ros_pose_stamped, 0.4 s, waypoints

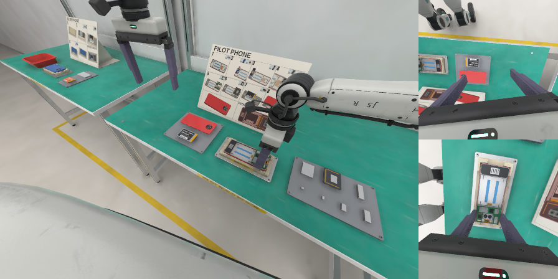R 469 -67 45, 1 -1 -100, 98 -22 1, 69. L 520 335 236, 0 0 -100, 0 100 0, 128. Base. Camera 144 24 464, 62 20 -76, 31 -95 0
right_pose: {position: {x: 0.4691, y: -0.0674, z: 0.0449}, orientation: {x: 0.781, y: 0.624, z: 0.001, w: 0.004}}
right_gripper: {position: 0.0688}
left_pose: {position: {x: 0.5196, y: 0.3347, z: 0.2356}, orientation: {x: -0.001, y: 1.000, z: 0.000, w: 0.000}}
left_gripper: {position: 0.1280}
base: {forward: 0.0000, left: 0.0000, turn_left: 0.000}

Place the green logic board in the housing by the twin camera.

right_pose: {position: {x: 0.4690, y: -0.0674, z: 0.0415}, orientation: {x: 0.781, y: 0.624, z: 0.001, w: 0.004}}
right_gripper: {position: 0.0748}
left_pose: {position: {x: 0.5195, y: 0.3346, z: 0.2357}, orientation: {x: -0.001, y: 1.000, z: 0.000, w: 0.001}}
base: {forward: 0.0000, left: 0.0001, turn_left: 0.000}
